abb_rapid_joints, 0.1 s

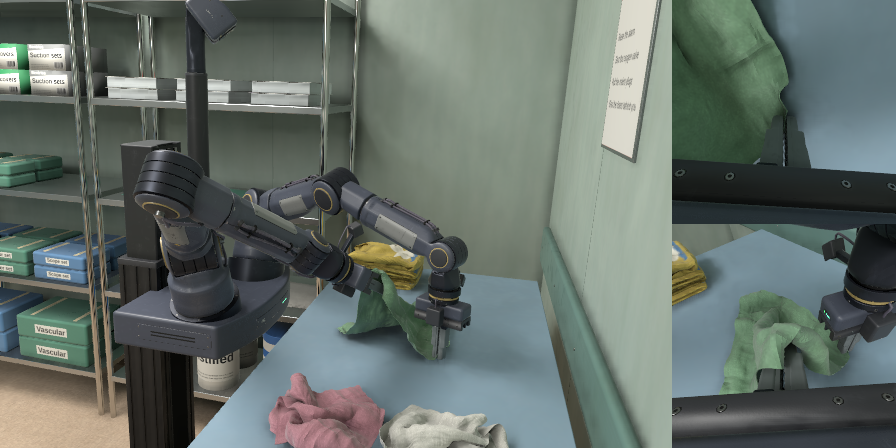R joints -122 -39 -116 129 47 -1 -116, 459 -95 981, 54 68 -50, 79 -62 0, 2. L joints -39 84 -37 38 21 73 90, 599 -101 853, 0 0 -100, 92 -38 0, 2. Torso joints 513. Base. Camera 664 -1243 1409, -25 94 -24, 96 27 3
T_ROB_R: MoveAbsJ [-122.2,-38.9,-116.2,128.6,47.2,-1.0,-116.3], vmax, fine, tool0;
T_ROB_R: g_MoveTo 1.8;
T_ROB_L: MoveAbsJ [-39.1,83.9,-37.0,37.9,20.8,72.6,90.0], vmax, fine, tool0;
T_ROB_L: g_MoveTo 2.0;
Set_torso [512.8];
Set_base [0.0,0.0,0.0];

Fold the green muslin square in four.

T_ROB_R: MoveAbsJ [-123.5,-29.3,-120.6,128.8,47.8,6.8,-114.3], vmax, fine, tool0;
T_ROB_R: g_MoveTo 0.1;
T_ROB_L: MoveAbsJ [-40.0,79.5,-36.8,44.8,21.2,69.2,88.6], vmax, fine, tool0;
T_ROB_L: g_MoveTo 3.5;
